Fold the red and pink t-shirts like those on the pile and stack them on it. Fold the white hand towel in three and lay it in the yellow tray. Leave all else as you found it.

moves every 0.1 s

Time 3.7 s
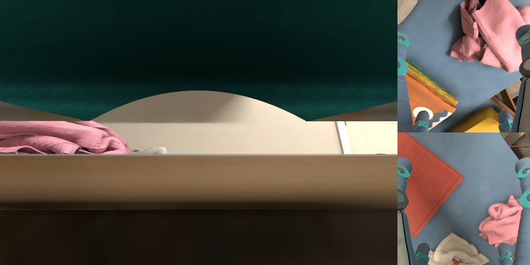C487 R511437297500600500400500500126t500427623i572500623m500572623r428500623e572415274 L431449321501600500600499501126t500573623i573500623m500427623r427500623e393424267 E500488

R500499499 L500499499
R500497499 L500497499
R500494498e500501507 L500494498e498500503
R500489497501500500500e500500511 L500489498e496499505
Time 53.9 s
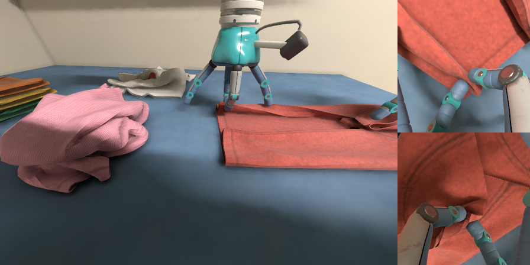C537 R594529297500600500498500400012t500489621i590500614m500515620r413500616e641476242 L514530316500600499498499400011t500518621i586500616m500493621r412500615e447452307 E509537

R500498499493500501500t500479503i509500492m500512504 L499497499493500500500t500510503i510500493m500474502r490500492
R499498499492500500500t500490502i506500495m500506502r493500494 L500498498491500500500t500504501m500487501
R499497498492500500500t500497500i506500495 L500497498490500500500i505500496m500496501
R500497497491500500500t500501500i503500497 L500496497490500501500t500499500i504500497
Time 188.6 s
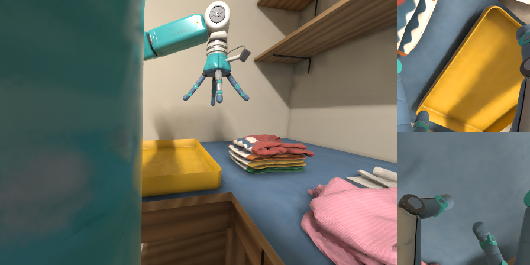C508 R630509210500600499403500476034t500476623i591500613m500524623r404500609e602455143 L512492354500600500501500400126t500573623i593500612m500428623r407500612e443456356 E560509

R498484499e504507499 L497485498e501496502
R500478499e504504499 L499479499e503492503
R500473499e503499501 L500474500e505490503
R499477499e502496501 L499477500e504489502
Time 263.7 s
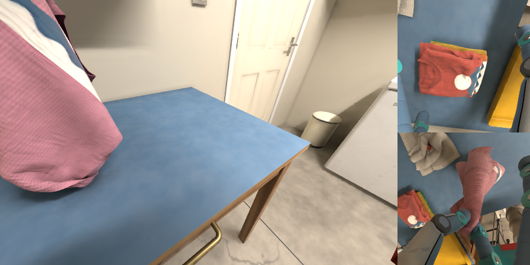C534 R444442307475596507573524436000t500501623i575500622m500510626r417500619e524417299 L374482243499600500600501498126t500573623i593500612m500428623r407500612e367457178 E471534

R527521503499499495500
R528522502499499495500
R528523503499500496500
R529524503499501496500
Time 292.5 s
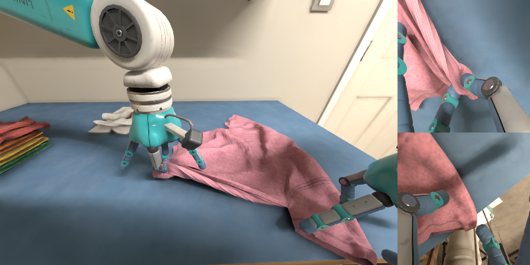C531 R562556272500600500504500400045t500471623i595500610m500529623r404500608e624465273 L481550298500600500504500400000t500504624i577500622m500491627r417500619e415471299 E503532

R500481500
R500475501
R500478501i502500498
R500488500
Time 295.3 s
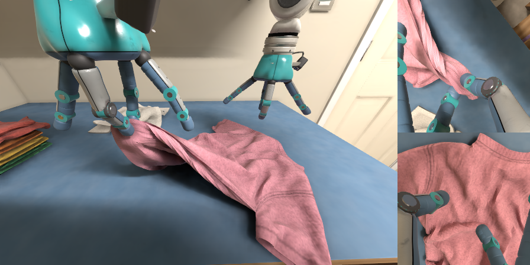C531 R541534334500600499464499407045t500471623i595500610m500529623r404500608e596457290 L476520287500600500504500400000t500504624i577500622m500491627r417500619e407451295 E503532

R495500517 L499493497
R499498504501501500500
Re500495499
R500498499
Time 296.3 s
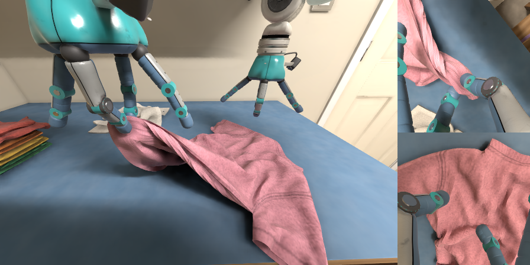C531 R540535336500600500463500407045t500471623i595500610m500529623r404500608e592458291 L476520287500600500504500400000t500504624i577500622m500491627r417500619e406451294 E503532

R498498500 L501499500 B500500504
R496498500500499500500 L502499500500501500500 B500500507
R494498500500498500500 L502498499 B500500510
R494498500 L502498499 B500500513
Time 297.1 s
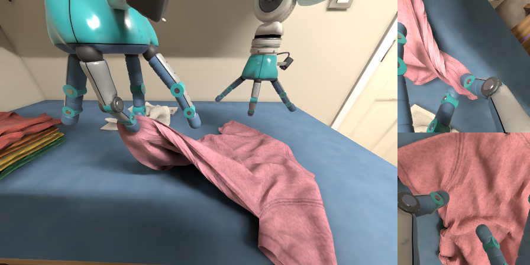C531 R536535337500600499465500406045t500471623i595500610m500529623r404500608e589459291 L479520288500600500500500400000t500504624i577500622m500491627r417500619e409451296 E503532

R496498500 L507498500500503500500 B500503519
R496499500 L508499501500503500500 B500504520
R496499500 L509499502500503500500 B500505521
R495499500501499500500 L509498501500504500500 B500506522
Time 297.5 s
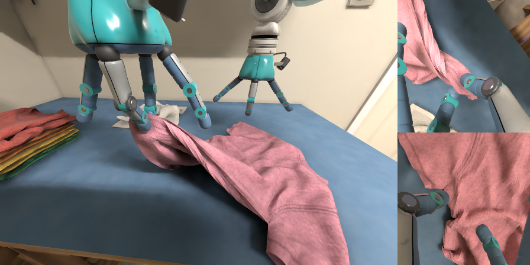C531 R535535338500600499466500406045t500471623i595500610m500529623r404500608e588459292 L482520289500600499495499400000t500504624i577500622m500491627r417500619e413451297 E503532

R495498499 L509498501500504500500 B500507523
R496498499 L510499501500504499500 B500508524
R497498500 L511499501500505499500 B500509524
R497498500 L511499501500505500500 B500510524
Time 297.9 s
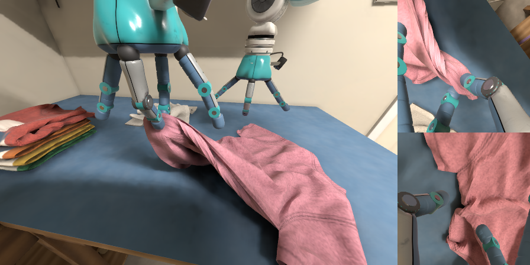C531 R533535338500600500466500406045t500471623i595500610m500529623r404500608e587459292 L487520290500600499488499401000t500504624i577500622m500491627r417500619e417452298 E503532

R497499499 L511499500500505500500 B500511524
R497499499 L511498500501504500500 B500512525
R496498499 L511498499501504500500 B500513525
R497498499 L511498500500505500500 B501514525
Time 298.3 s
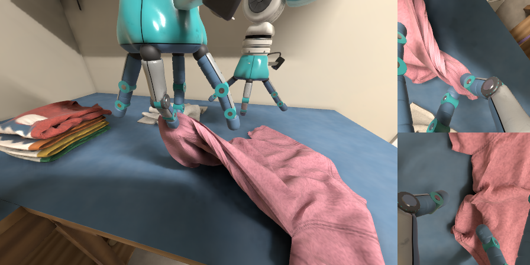C531 R532535338500600500466500406045t500471623i595500610m500529623r404500608e585460293 L491519290500600500482500402000t500504624i577500622m500491627r417500619e421453298 E503532

R498498499 L510499499500505500500 B501515524
R498499500 L510499500500504500500 B501516522
R500499499 L511499499500505500500 B502517522
R499498498 L510498498500504500500 B503518522
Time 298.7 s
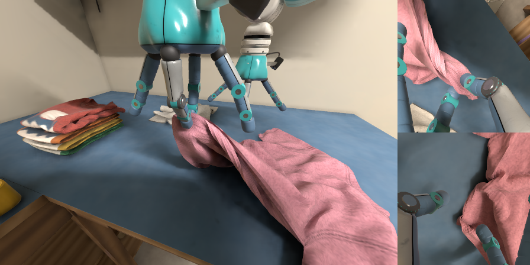C531 R531535338500600500466500406045t500471623i595500610m500529623r404500608e585460292 L496520291500600500474500403000t500504624i577500622m500491627r417500619e426453300 E503532

L509499499500504500500 B503519518
R502499499500501500500 L510499499500504500500 B503520517
R502498497 L509498498500504500500 B503520517
L507498498500503500500 B503521516
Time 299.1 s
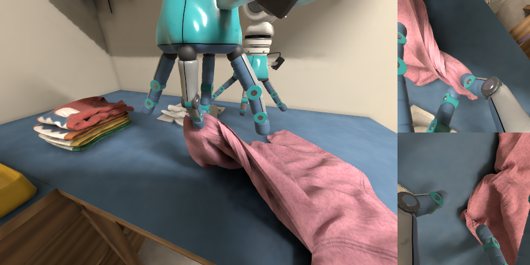C531 R531535337500600500466500406045t500471623i595500610m500529623r404500608e585460293 L500519290500600500469500405000t500504624i577500622m500491627r417500619e430454299 E503532

L506499498500503500500 B504522514
R501498499 L506499498500503500500 B504522513
R503499498500501500500 L506499499500502500500 B504523507
R506499497500502500500 L506498498500502500500 B504523506
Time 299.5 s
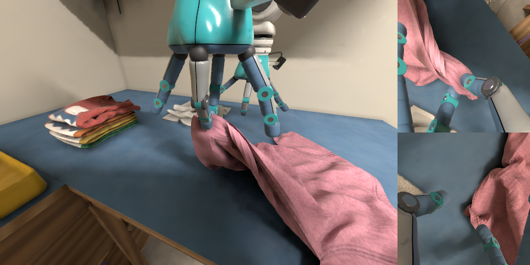C531 R532535337500600500465500406045t500471623i595500610m500529623r404500608e586460292 L503520290500600500465500406000t500504624i577500622m500491627r417500619e433454299 E503532

R504499497 L505498498500502500500 B504524504
R503498498500501500500 L503499499500502500500
R504498498 L502499499
R503499498500501500500 L501499499
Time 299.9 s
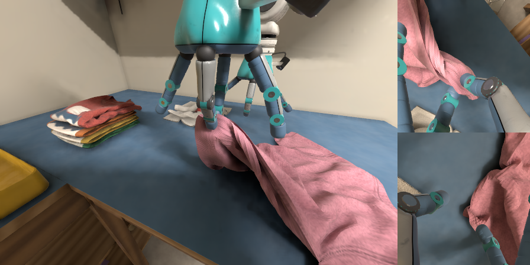C531 R534535337500600500463500407045t500471623i595500610m500529623r404500608e587459293 L504520290500600500463500407000t500504624i577500622m500491627r417500619e434454299 E503532

R501499499
L500498499
hold
hold
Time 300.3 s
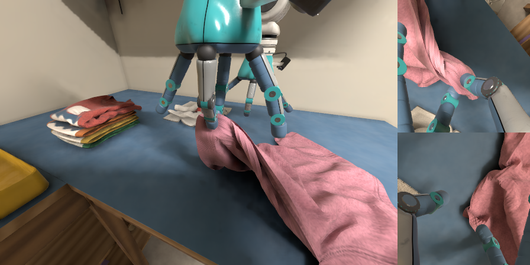C531 R534535337500600500463500407045t500471623i595500610m500529623r404500608e587459292 L504519290500600500463500407000t500504624i577500622m500491627r417500619e434454299 E503532

L500499499
hold
hold
R497501497t500502500i501500499m500499500 B500500500
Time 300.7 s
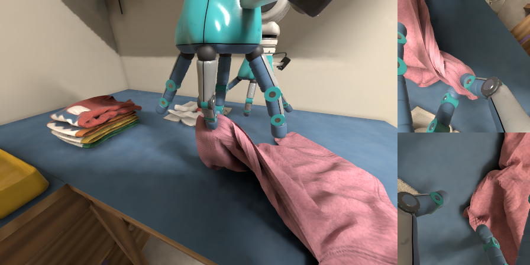C531 R534535337500600500463500407045t500471623i595500610m500529623r404500608e587459292 L504520290500600500463500407000t500504624i577500622m500491627r417500619e434454299 E503532

R494505495t500507498m500489497r502500501
R490508491t500503500m500497500r501500500
R493511493500501500500t500508497i501500499m500488496r501500501 L501498499
R492515492t500499501i503500497m500502501r498500499 L503499501500501500500
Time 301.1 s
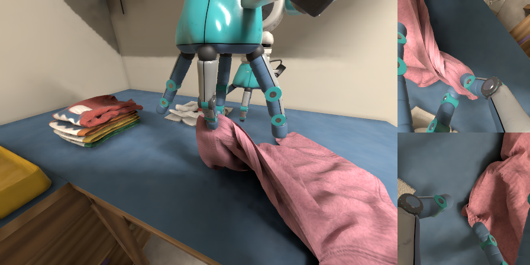C531 R531539334500600500462500407030t500477622i594500611m500521621r404500609e586461293 L504520290500600499463499407000t500504624i577500622m500491627r417500619e434454299 E503532

R488516490r499500500
R485518489i503500497 L499498497
R485521491i503500497 L498499499500499500500
R488522494
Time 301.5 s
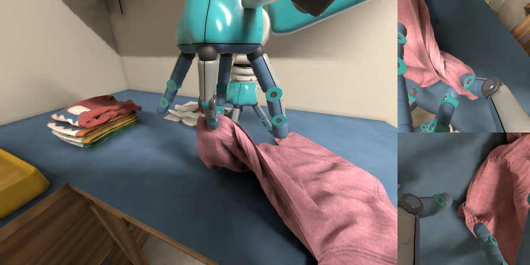C531 R525548330500600500462500407037t500474623i594500610m500525623r404500609e582466294 L504520290500600500463500407000t500504624i577500622m500491627r417500619e435454299 E503532

R490521494e489511502
R492518495 L499498498
R494515495
R496513497
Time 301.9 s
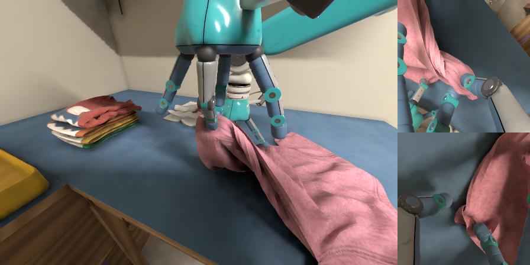C531 R522557328500600500462500407037t500474623i594500610m500525623r404500609e578471295 L504520290500600500463500407000t500504624i577500622m500491627r417500619e434454299 E503532

R498510498
R499505499
hold
R500499499500499500500
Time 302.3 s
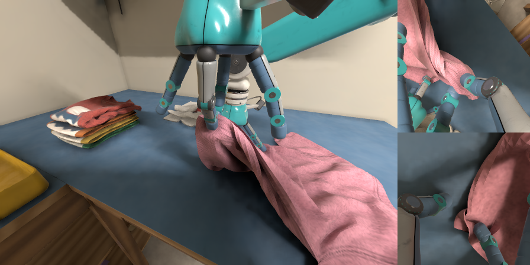C531 R521559328500600500462500407037t500474623i594500610m500525623r404500609e577473295 L504520290500600500463500407000t500504624i577500622m500491627r417500619e434454299 E503532

hold
R500498499
hold
hold
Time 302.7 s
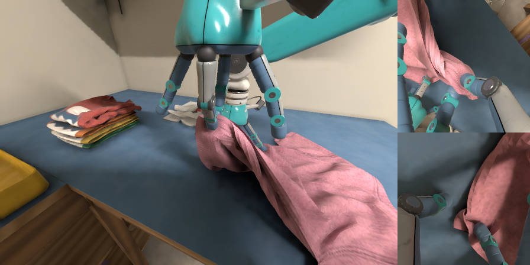C531 R521559328500600500463500407037t500474623i594500610m500525623r404500609e577473295 L504520290500600500463500407000t500504624i577500622m500491627r417500619e434454299 E503532

R499498499
hold
hold
R500498499
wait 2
R500499499
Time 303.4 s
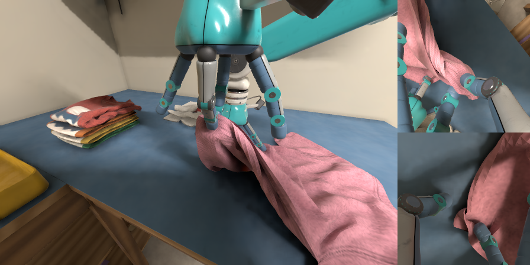C531 R521559328500600500463500407037t500474623i594500610m500525623r404500609e577473295 L504520290500600500463500407000t500504624i577500622m500491627r417500619e434454299 E503532

R500500499
R500501499
R500502499
R500502499
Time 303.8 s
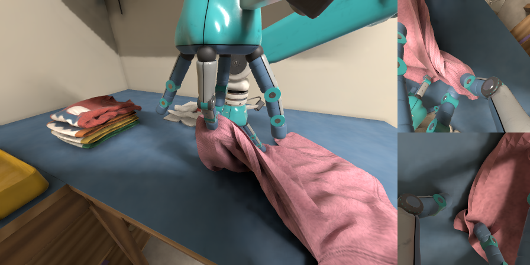C531 R521559328500600500463500407037t500474623i594500610m500525623r404500609e577474295 L504520290500600500463500407000t500504624i577500622m500491627r417500619e434454299 E503532

R500502499
R500501499
R500501499
R500501499
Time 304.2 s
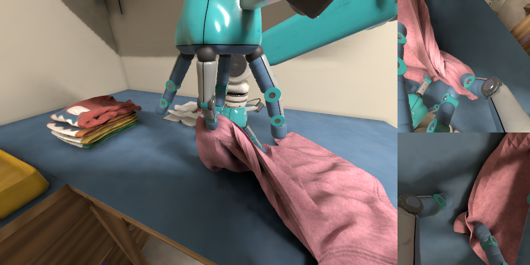C531 R521560328500600500463500407037t500474623i594500610m500525623r404500609e577475295 L504520290500600500463500407000t500504624i577500622m500491627r417500619e434454299 E503532

hold
Rm500502501
hold
hold
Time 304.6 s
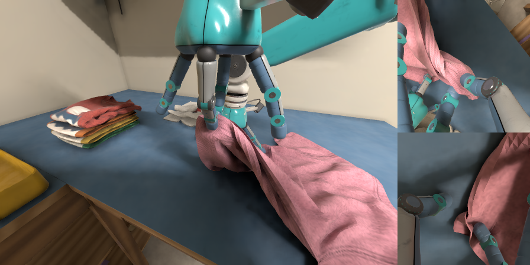C531 R521561328500600500463500407037t500474623i594500610m500525623r404500609e577475295 L504520290500600500463500407000t500504624i577500622m500491627r417500619e434454299 E503532

Rt500505500i502500498m500497501
hold
Rt500505500m500496501
Rt500505500m500495500
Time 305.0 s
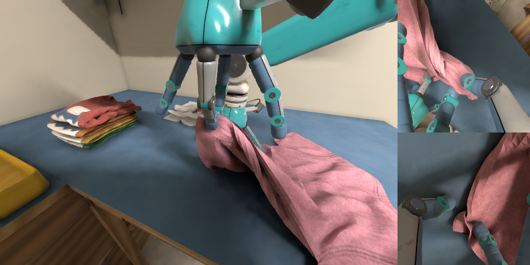C531 R521561328500600499463499407031t500479623i594500611m500523623r404500609e577475295 L504520290500600500463500407000t500504624i577500622m500491627r417500619e434454299 E503532

Rt500505500m500495500 L500499500
Rt500505500m500494500
Rt500505500
Rt500505500m500499500
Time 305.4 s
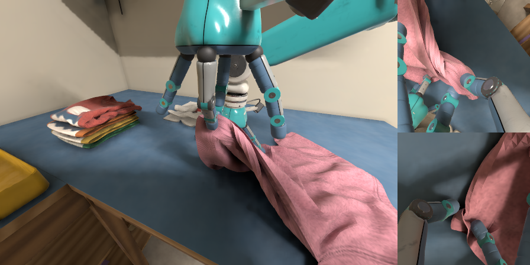C531 R521561328500600499463499407023t500484623i594500611m500520624r404500609e577475295 L504520290500600500463500407000t500504624i577500622m500491627r417500619e434454299 E503532

Rt500505500
Rt500505500
Rt500505500
Rt500505500
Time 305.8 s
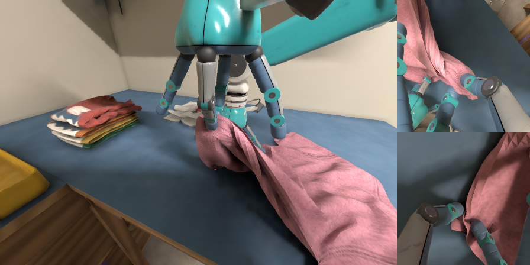C531 R521561328500600499463499407016t500491623i594500611m500520623r404500609e577475295 L504520290500600500463500407000t500504624i577500622m500491627r417500619e434455299 E503532

R501501500t500505500
Rt500506500
R501502500t500506500
Rt500506499
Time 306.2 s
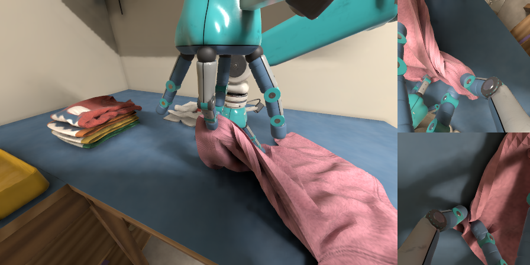C531 R521561328500600499463499407011t500496624i594500611m500520623r404500609e577475295 L504520290500600500463500407000t500504624i577500622m500491627r417500619e434454299 E503532

Rt500510493i501500499m500485493r501500501
R501501500t500519485i499500501m500471483r503500503
Rt500523479i496500503m500464473r506500505
R500500500t500521481i495500504m500466475r506500505
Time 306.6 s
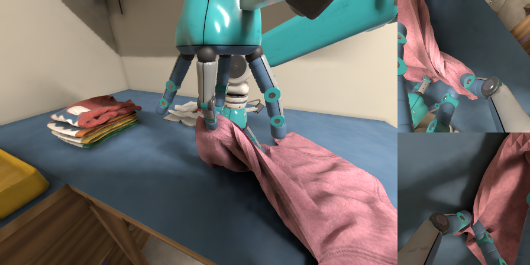C531 R521561328500600499463499407000t500502621i593500612m500516621r406500610e577475295 L504520290500600500463500407000t500504624i577500622m500491627r417500619e434454299 E503532

Ri494500504r506500504
R500501500i495500504r505500504
Ri495500503m500467476r506500504
Ri495500503r506500504
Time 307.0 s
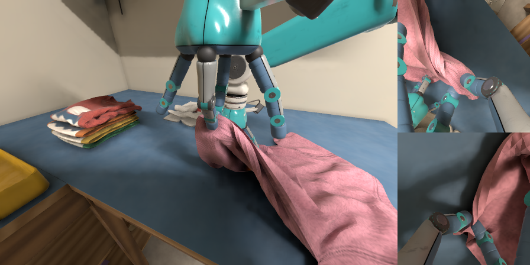C531 R521561328500600500463500407000t500502621i586500616m500516621r413500616e577475295 L504520290500600500463500407000t500504624i577500622m500491627r417500619e434454299 E503532

Ri497500502r504500502
Ri496500502r503500502
R500501500i496500502r503500502
Ri497500502r504500502
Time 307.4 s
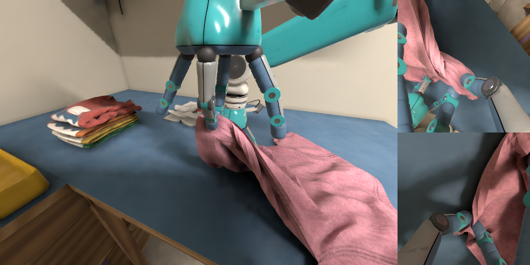C531 R521561328500600499463500407000t500502621i582500619m500516621r417500619e577475295 L504520290500600500463500407000t500504624i577500622m500491627r417500619e434455299 E503532

Ri496500502r502500501
hold
Ri499500501r501500500
Ri498500501
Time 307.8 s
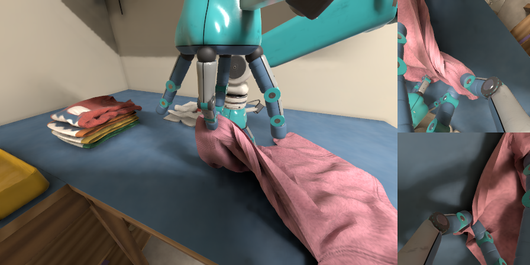C531 R521561328500600499463500407000t500502621i580500620m500516621r420500620e577475295 L504520290500600500463500407000t500504624i577500622m500491627r417500619e434455299 E503532

Ri499500500r502500501
Ri502500499r503500501
Ri499500500
hold
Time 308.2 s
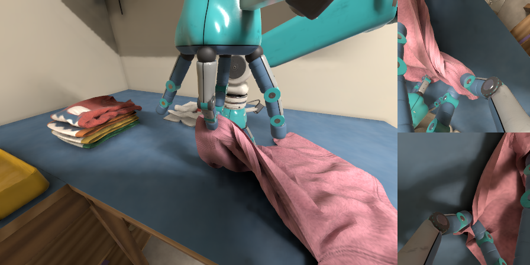C531 R521561328500600499463500407000t500502621i581500620m500516621r424500621e577475295 L504520290500600500463500407000t500504624i577500622m500491627r417500619e434454299 E503532

Ri500500499
Ri498500501
Ri496500502
hold
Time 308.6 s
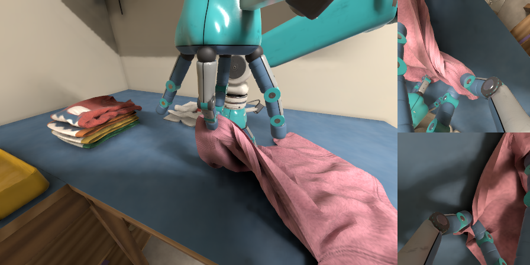C531 R521561328500600499463500407000t500502621i579500620m500516621r424500622e577475295 L504520290500600500463500407000t500504624i577500622m500491627r417500619e434454299 E503532

R500499501 L500502501
R501493501 L501508503
R501488502 L502513505
R502486503 L503514506
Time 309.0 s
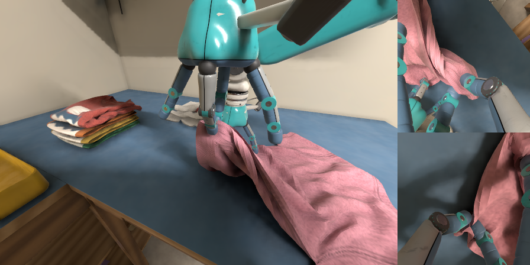C531 R521559328500600500463500407000t500502621i576500622m500516621r424500622e577474295 L504523292500600500463500407000t500504624i577500622m500491627r417500619e435457300 E503532

R502487504 L502514505
R502489505501501500500 L502514505
R502491507 L502514505
R503493507 L502515505
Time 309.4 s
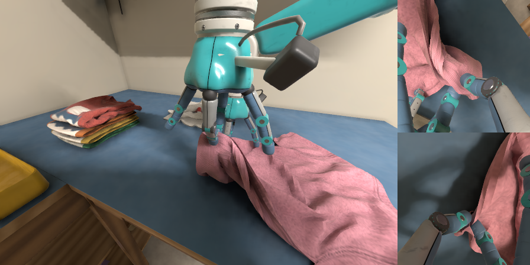C531 R522555330500600500462500407000t500502621i576500622m500516621r424500622e578472295 L505529294500600500463499407000t500504624i577500622m500491627r417500619e436461300 E503532

R503494509 L502515505
R504495510 L502514505
R504495512 L503513505
R504495515 L503514506
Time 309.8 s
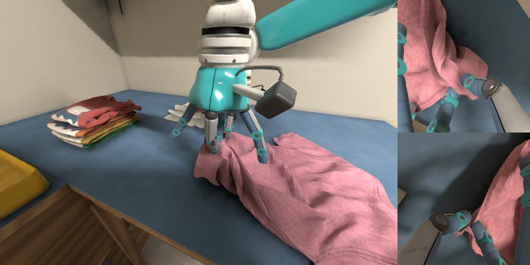C531 R524553335500600500462500407000t500502621i576500622m500516621r424500622e577472295 L506536297500600500463499407000t500504624i577500622m500491627r417500619e437465300 E503532

R504496517 L502514505
R504496518 L502514505
R504496519 L502514505
R505497521 L502514505
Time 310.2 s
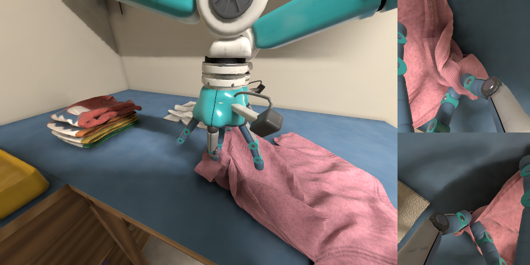C531 R525552343500600500462501407000t500502621i576500622m500516621r424500622e574474295 L507542299500600500463500407000t500504624i577500622m500491627r417500619e439470300 E503532

R506498523 L502514505
R506498525 L502514506
R505498519 L502511504
R502498508
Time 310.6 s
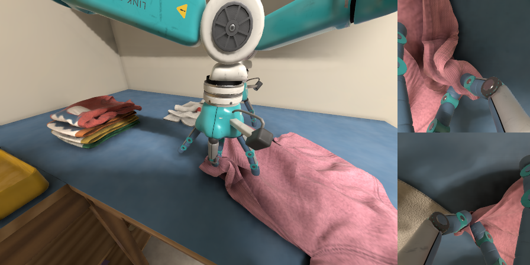C531 R528552353500600500462500407000t500502621i576500622m500516621r424500622e566478294 L508549302500600499463499407000t500504624i577500622m500491627r417500619e440474300 E503532

hold
L500498499
R500499500
hold
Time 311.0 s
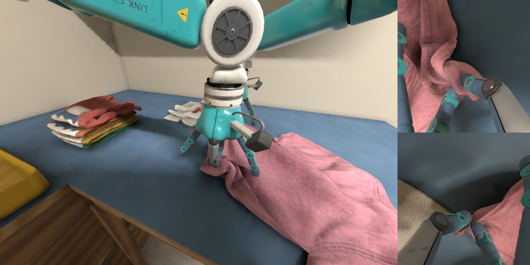C531 R528552354500600501462501407000t500502621i576500622m500516621r424500622e565479295 L508550302500600500463500407000t500504624i577500622m500491627r417500619e440474300 E503532

hold
hold
hold
hold
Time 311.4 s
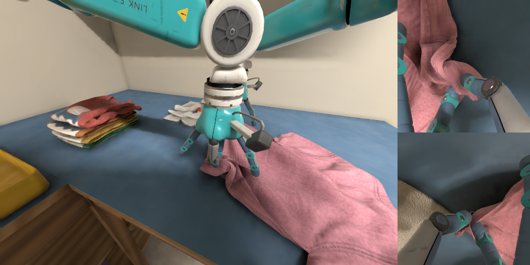C531 R528552354500600501462501407000t500502621i576500622m500516621r424500622e565479295 L508550302500600500463500407000t500504624i577500622m500491627r417500619e440474300 E503532

L499499498
L498499496
R500498499 L497499495
L496499495
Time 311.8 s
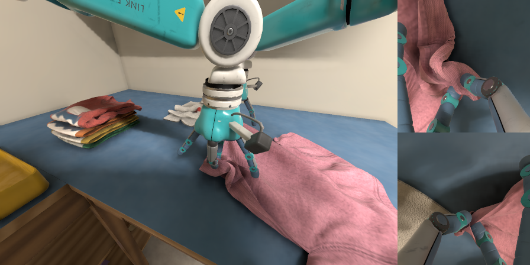C531 R528552354500600501462501407000t500502621i576500622m500516621r424500622e565479294 L507550301500600500463500407000t500504624i577500622m500491627r417500619e440474300 E503532

L496499494
L497499494
L497499495
L497499495
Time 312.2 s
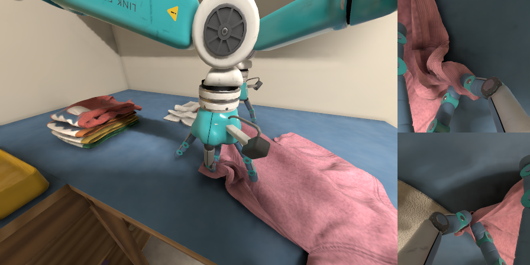C531 R528552354500600501462501407000t500502621i576500622m500516621r424500622e565479295 L506550299500600500463500407000t500504624i577500622m500491627r417500619e438473300 E503532

L496499494
L496499494500501500500
L497500494
L497500495
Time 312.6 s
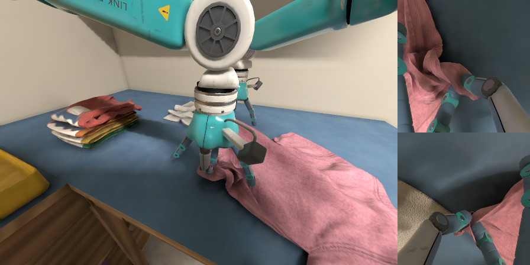C531 R528552354500600501462501407000t500502621i576500622m500516621r424500622e565479295 L505550297500600500462500407000t500504624i577500622m500491627r417500619e437473300 E503532

L497499495
L497499494
L497499494
L496499494
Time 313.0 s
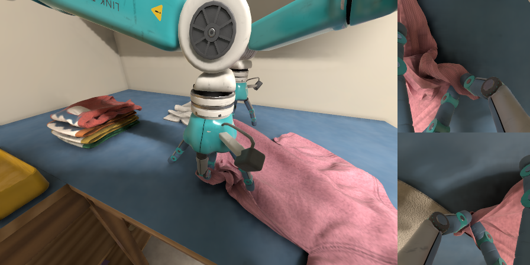C531 R528552354500600501462501407000t500502621i576500622m500516621r424500622e565479295 L503550295500600500462500407000t500504624i577500622m500491627r417500619e436473300 E503532

L496499495
L497499495
L497499494
L496500494
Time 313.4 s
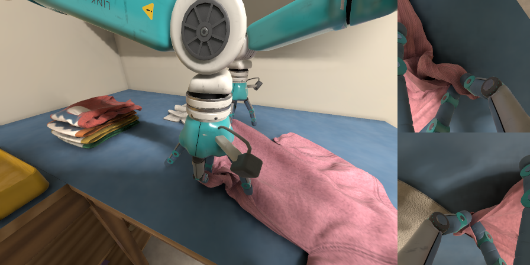C531 R528552354500600501462501407000t500502621i576500622m500516621r424500622e565479295 L502550293500600500462500407000t500504624i577500622m500491627r417500619e435473300 E503532

L496500494
L497499494
L497499494501500500500
L497499494
